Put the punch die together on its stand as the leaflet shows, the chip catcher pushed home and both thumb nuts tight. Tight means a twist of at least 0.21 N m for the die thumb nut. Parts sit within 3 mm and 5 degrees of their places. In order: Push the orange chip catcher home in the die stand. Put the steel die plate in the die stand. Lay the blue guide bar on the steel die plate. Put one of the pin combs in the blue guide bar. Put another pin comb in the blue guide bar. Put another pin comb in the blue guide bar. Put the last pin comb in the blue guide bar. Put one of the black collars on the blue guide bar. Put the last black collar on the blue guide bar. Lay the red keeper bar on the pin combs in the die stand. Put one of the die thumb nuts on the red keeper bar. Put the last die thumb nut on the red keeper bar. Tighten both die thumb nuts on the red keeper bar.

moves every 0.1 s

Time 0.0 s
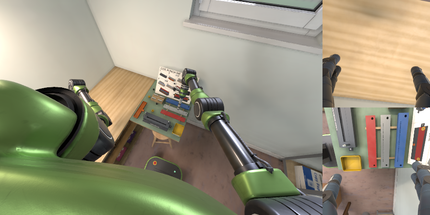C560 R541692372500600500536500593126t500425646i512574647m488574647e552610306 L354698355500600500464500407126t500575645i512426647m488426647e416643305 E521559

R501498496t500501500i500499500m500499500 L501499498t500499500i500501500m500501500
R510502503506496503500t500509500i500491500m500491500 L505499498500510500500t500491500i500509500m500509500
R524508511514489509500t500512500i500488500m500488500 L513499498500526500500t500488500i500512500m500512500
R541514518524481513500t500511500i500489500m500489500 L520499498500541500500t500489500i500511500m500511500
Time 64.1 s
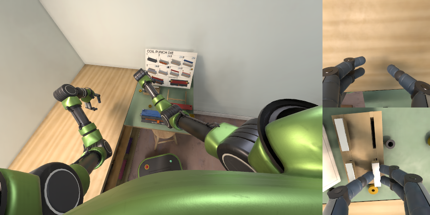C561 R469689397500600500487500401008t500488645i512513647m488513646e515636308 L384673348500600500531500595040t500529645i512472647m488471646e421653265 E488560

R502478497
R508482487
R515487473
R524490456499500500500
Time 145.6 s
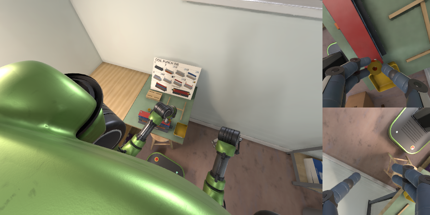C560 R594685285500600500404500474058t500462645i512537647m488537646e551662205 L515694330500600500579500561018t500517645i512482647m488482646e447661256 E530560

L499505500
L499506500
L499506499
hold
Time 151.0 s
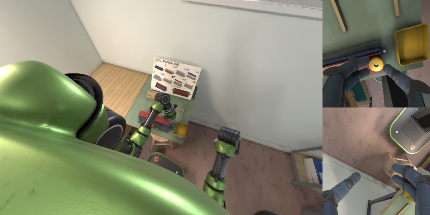C560 R594685285500600500404500474058t500462645i512537647m488537646e551662205 L515695328500600500576500435026t500523645i512478646m488480646e458662269 E530560

L507477505500478500500i500497500m500495500
L511480508500465500500
L514482509500455500500
L515483510500449500500
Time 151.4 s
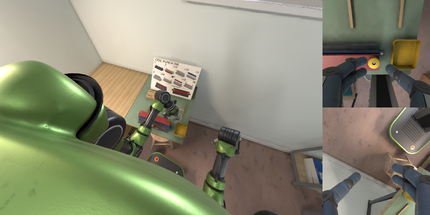C560 R594685285500600500404500474058t500462645i512537647m488537646e550662205 L517688331499600500593500462034t500526645i512475646m488475646e458662269 E530560

L516485510501446499500
L515487509501446499500
L514490508501448499500
L512496507501460499500
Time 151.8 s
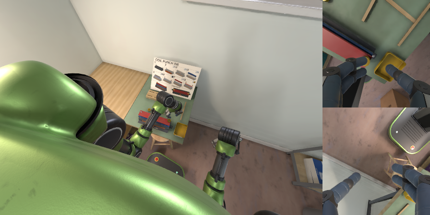C560 R594685285500600500404500474058t500462645i512537647m488537646e550662205 L522684334499600499598501520034t500526645i512475646m488475646e457662268 E530560

L511502506501474499500
L507504504
hold
hold
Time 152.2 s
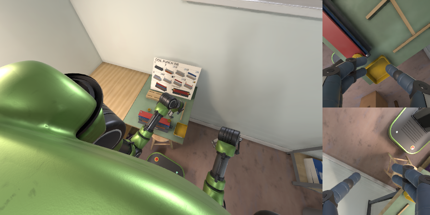C560 R594685285500600500404500474058t500462645i512537647m488537646e550662205 L525685336500600500591500541034t500526645i512475646m488475646e457662268 E530560

hold
hold
B498500504
B491500517
L499499499 B481500534
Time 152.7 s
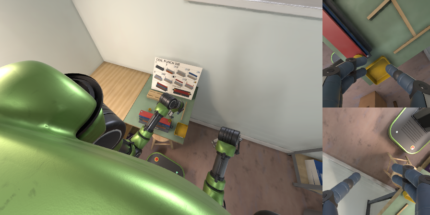C561 R594686285500600500404500474058t500462645i512537647m488537646e549662204 L525685335500600500591500542034t500526645i512475646m488475646e456662267 E530560

B473500549
B467500560
B464500566
B464499565
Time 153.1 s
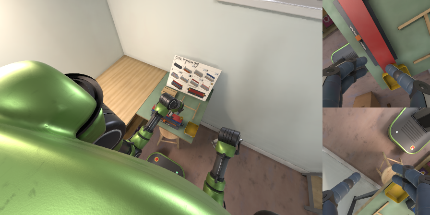C560 R594685285500600500404500474058t500462645i512537647m488537646e551662204 L525685335500600500591500542034t500526645i512475646m488475646e457662268 E530560

L501500501500499500500 B468499559
B474500548
B483500533
B492500515
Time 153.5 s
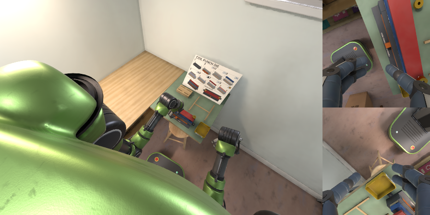C560 R595685286500600500404500474058t500462645i512537647m488537646e551662206 L526685337501600500591499542034t500526645i512475646m488475646e458662269 E530560

hold
L502501501
hold
hold
